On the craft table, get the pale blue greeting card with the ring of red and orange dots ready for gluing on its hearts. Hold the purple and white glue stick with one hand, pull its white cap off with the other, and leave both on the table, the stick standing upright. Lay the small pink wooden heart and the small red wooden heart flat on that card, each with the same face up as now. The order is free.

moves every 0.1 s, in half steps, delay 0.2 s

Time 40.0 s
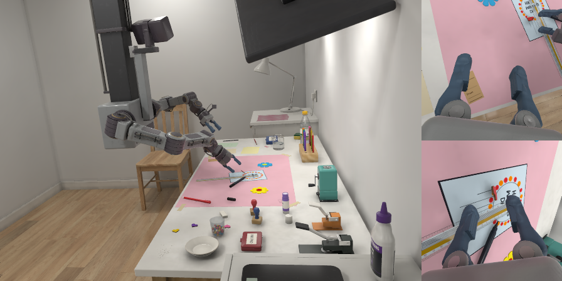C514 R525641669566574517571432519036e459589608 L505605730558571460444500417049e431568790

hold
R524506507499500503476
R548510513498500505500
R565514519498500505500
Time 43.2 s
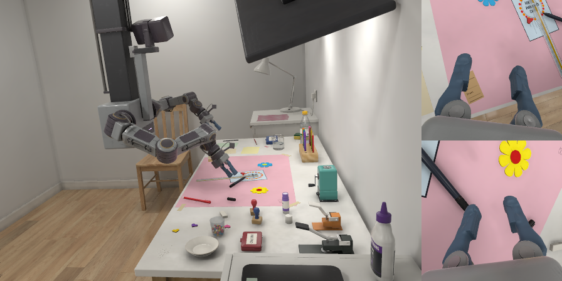C514 R519635617553582479537455419030e452589587 L505605730558571460444500417049e431568790

R471500363517586482500e480456447
R471498363515586478500e475474454
R472500365515584474500e470486457
R472500365514582472500e466500462
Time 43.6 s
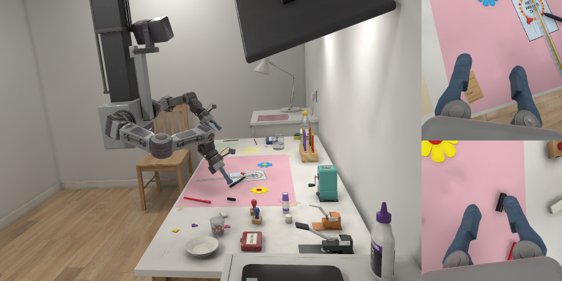C514 R514635593546580463487464407030e448581577 L505605730558571460444500417049e431568790

R472500365512582468500e466500462
R472500365509580466500e467502468
R476502367507580462500e470504473
R479506370504576461500
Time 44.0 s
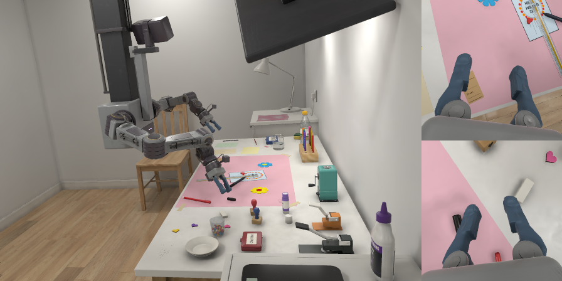C514 R509635570537577448439479424030e442581571 L505605730558571460444500417049e431568790

R490518378503560469500
R501530388501540477500
R510532413500520487500
R512530439
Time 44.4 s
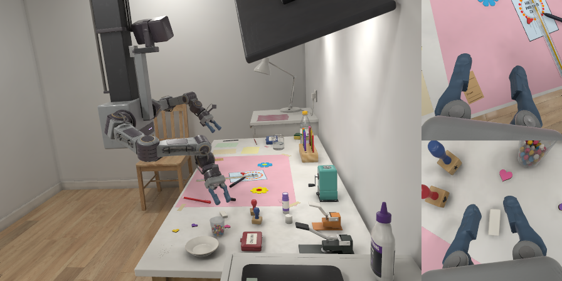C514 R506637547528572437410497456030e438581567 L505605730558571460444500417049e431568790

R510520467
hold
hold
hold
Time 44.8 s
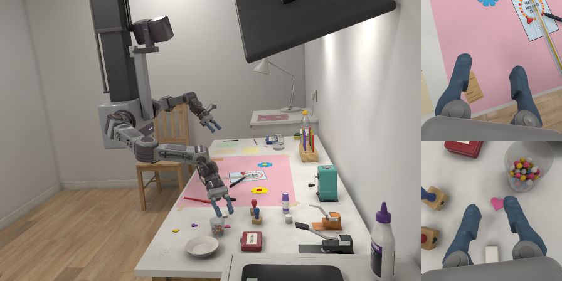C514 R508642537527571435407500462030e438582567 L505605730558571460444500417049e431568790

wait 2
R503504496500498500482
R506510490500496500500
R507514487500494500500
R508516486500494500500
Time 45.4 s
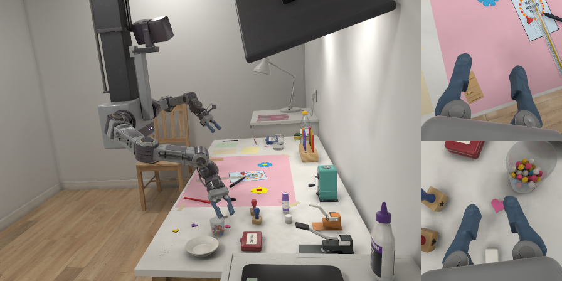C514 R508642536528571435408500461028e438582567 L505605730558571460444500417049e431568790

R507518480
R510522476
R509522475
R509524479
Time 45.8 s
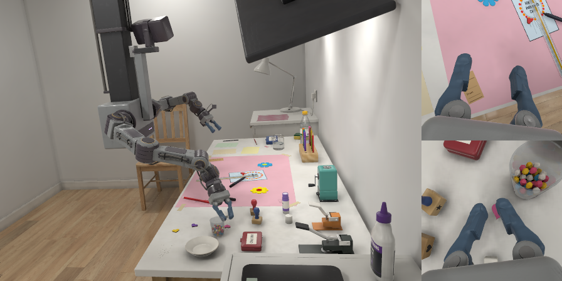C514 R509645533529571436409500459012e439583568 L505605730558571460444500417049e431568790

R506522485
R504520491
hold
hold
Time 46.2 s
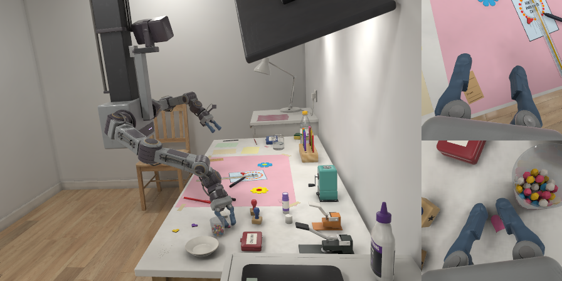C514 R511649530529571436409500459012e441585571 L505605730558571460444500417049e431568790

R500504500
hold
hold
R493502513500492500500
R486502524500482500500
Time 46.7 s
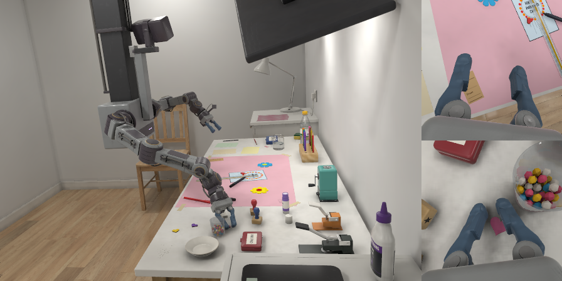C514 R511650529529570435409500459012e441585571 L505605730558571460444500417049e431568790

R481502533500472500500
R481502533501464502500
R485502531501458502500
R485502531501454502500
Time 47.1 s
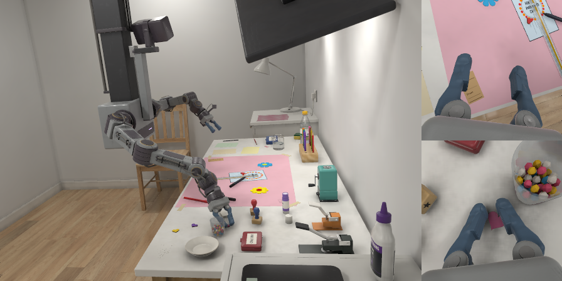C514 R509650534538570440416500446012e434584565 L505605730558571460444500417049e431568790

R485502531503454501500
R482502530502454499500
R481502528500452500500
R479502528500452500500
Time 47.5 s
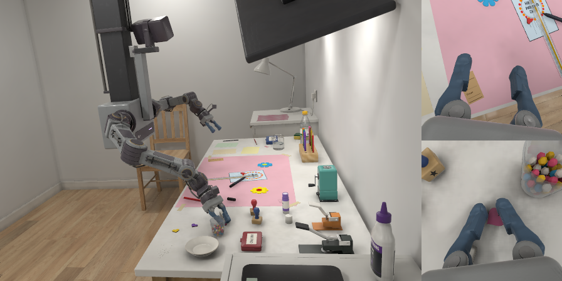C514 R506650539553570453433500426012e425581559 L505605730558571460444500417049e431568790

R478502526501452502500
R475502525501452502500
R466502525500452500500
R455502527500454500500
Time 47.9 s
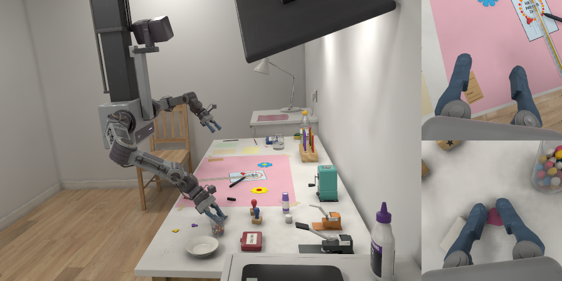C514 R503650543564571469457500410012e416578555 L505605730558571460444500417049e431568790

R441502530501462502500
R429502532501470502500
R421502534
R416502530502490499500
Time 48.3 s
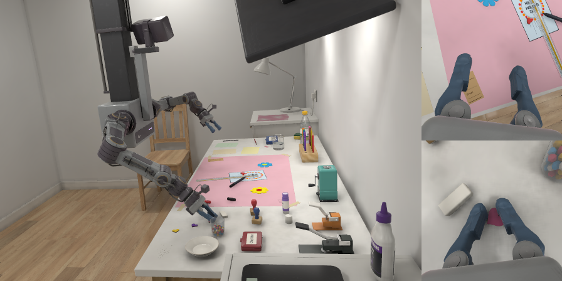C514 R494650549569571485480499402012e406575552 L506605730558571460444500417049e431568790

R412502527
R410502524
R409502520501500502500
R408502518
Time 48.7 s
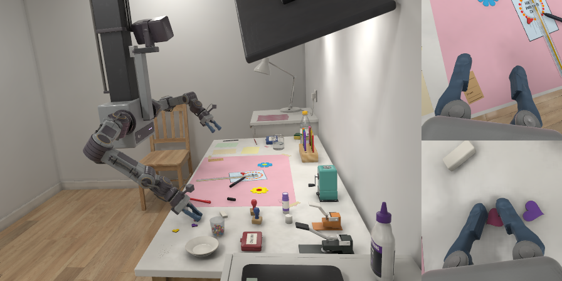C514 R479650554570570489484500401012e395571551 L505605730558571460444500417049e431568790

R408502516
R412502514
R424502512
R439502508
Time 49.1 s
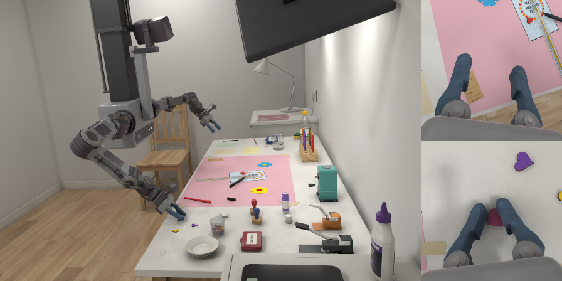C514 R463650557570571489484500401012e384566552 L505605730558571460444500417049e431568790

R463502504e487484505
hold
hold
hold
